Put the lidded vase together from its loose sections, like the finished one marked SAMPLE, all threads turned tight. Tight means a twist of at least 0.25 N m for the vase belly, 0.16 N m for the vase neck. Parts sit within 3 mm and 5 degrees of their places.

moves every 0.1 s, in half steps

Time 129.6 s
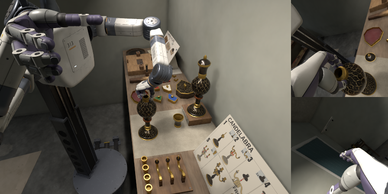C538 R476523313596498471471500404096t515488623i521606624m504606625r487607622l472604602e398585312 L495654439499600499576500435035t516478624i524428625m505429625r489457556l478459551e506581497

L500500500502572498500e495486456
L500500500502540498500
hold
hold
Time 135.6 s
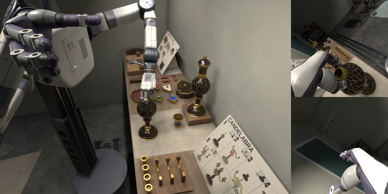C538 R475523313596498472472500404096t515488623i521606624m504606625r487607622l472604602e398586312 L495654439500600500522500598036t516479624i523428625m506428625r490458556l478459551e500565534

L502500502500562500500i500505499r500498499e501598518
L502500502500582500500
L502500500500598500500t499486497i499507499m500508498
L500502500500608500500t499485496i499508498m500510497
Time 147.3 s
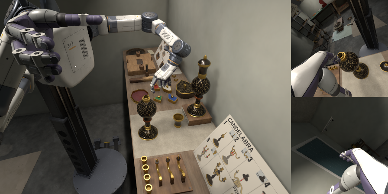C538 R476523313596498472472500404096t515488623i521606624m504606625r487607622l472604602e398586312 L518644448500600500584500554090t515506624i524401626m507401625r490460566l479461560e503582528

L571564521500414500500e483524548
L558574515500416500500e482528542
L551582510500414500500e483530536
L546588507500414498500e485526527
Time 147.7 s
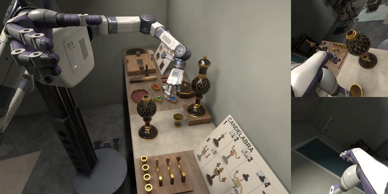C538 R476523313596498472472500404096t515488623i521606624m504606625r487607622l472604602e398585312 L531658452499600500539500592090t515506624i524401626m507401625r490460566l479461560e500587536

L542594506500414498500e489522518
L537598503500416498500e497514505
L535600501500422498500
L531596500500430498500
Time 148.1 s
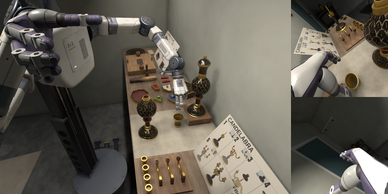C538 R476523313596498471471500404096t515488623i521606624m504606625r487607622l472604602e398586312 L540677453499600501483499598090t515506624i524401626m507401625r490460566l479461560e499591537

L524586499500442498500
L516574499500456498500e515504454
L507556497500472498500e506518470
L502542498500484500500e499526486
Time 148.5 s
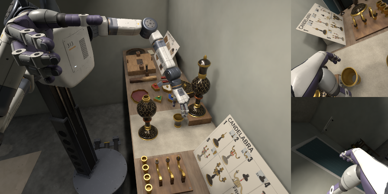C538 R476523313596498471471500404096t515488623i521606624m504606625r487607622l472604602e398585312 L543692453500600500452500588090t515506624i524401626m507401625r490460566l479461560e501592530

L500520498500492500500e499516494
L500508500
hold
hold
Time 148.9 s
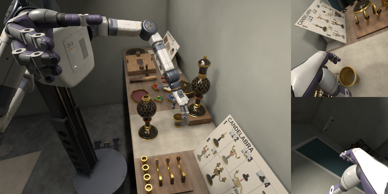C538 R476523313596498472472500404096t515488623i521606624m504606625r487607622l472604602e398586312 L544694453500600500449500586090t515506624i524401626m507401625r490460566l479461560e501594529

hold
L500516500t500494500i500504500m500505500e494520501
L500530500e492536500
L500542500t500494500i500504500m500505500
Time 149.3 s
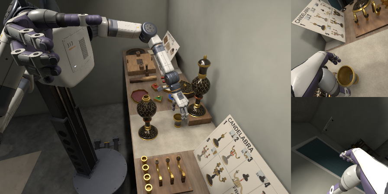C538 R476523313596498472472500404096t515488623i521606624m504606625r487607622l472604602e398585312 L543698453499600500449499586080t515500624i524405626m507405625r490460566l479461560e500597529

L502538500500500498500i500503500m500503500
L502532500t500492501m500504500l500500499
L500522498t500499500m500501500l501500500
L500512498
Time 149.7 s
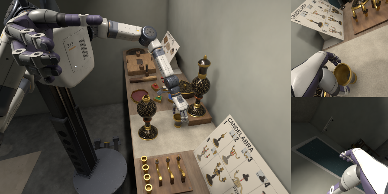C538 R476523313596498472472500404096t515488623i521606624m504606625r487607622l472604602e398586312 L543704453500600500449500586073t515496625i524408626m507408625r490460566l479461559e499602527

hold
hold
Lt500495500i500503500m500505500
hold
Lt500494500i500503500m500505500
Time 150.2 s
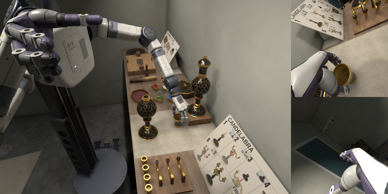C538 R476523313596498472472500404096t515488623i521606624m504606625r487607622l472604602e398586312 L543704453500600500449500586068t515494624i524410626m507412625r490460566l479461560e499603527

Lt500495500i500503500m500505500
Lt500495500i500503500m500505500
Lt500501500i500503500m500501500
Li500504500
Li500504500
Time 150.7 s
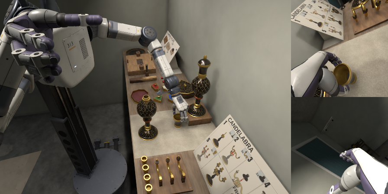C538 R476523313596498472472500404096t515488623i521606624m504606625r487607622l472604602e398586312 L544704453500600500449500586064t515493624i524414626m506414626r490460566l479461560e499603527

Li500504500
Lt500493500i500501500m500503500
Lt500484500i500504500m500507499r500500498l500500498
Lt501475497i499508499m500511498r500500497
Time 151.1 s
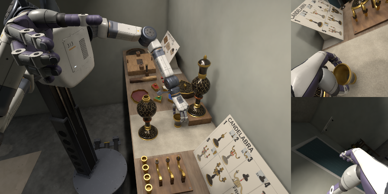C538 R476523313596498472472500404096t515488623i521606624m504606625r487607622l472604602e398586312 L544704453500600500449500586061t515491625i524415626m506415625r490460565l479461559e499603527

L500496500t501476497i499510499m500511498l500500497
L500478500500498500500t501476497i499512499m499513498r500500497
L498454498500494500500i499513499r500500497l501500498
L485428497500486500500r500500497l501499498
